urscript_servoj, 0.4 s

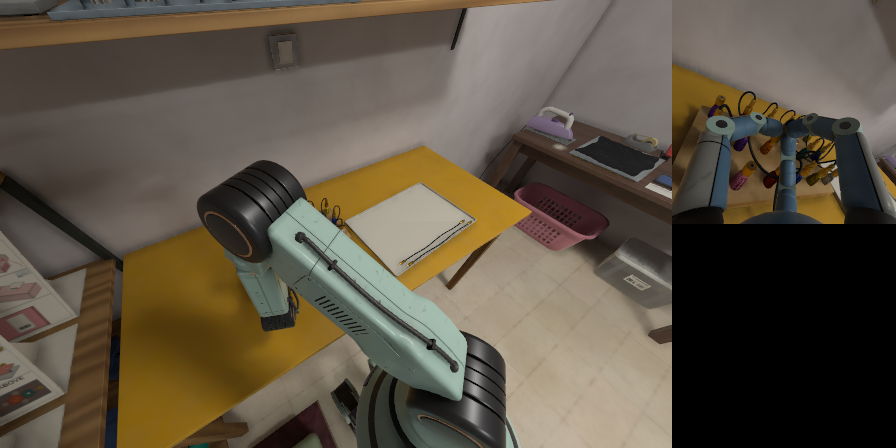R joints -28 45 129 52 -93 84, 506 69 158, 91 -41 -1, -41 -91 9, 4, tips 0 -10 131, 8 7 132, -4 8 131. Torso joints 266. Base. Head -34 49. Camera 38 166 713, 55 -37 -75, -56 -83 0
servoj([-0.4887, 0.7886, 2.2495, 0.9063, -1.6262, 1.4599])
rq_move(248)
set_thumb([0.000, -0.010, 0.131])
set_index([0.008, 0.007, 0.132])
set_middle([-0.004, 0.008, 0.131])
set_torso([0.266])
set_base([0.000, 0.000, 0.0000])
set_head([-0.5945, 0.8515])

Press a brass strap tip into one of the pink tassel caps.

servoj([-0.4853, 0.7930, 2.2485, 0.9018, -1.6287, 1.4638])
rq_move(255)
set_thumb([0.000, -0.001, 0.126])
set_index([-0.002, -0.001, 0.123])
set_middle([0.003, -0.002, 0.123])
set_base([0.000, 0.000, -0.0001])
set_head([-0.5931, 0.8514])
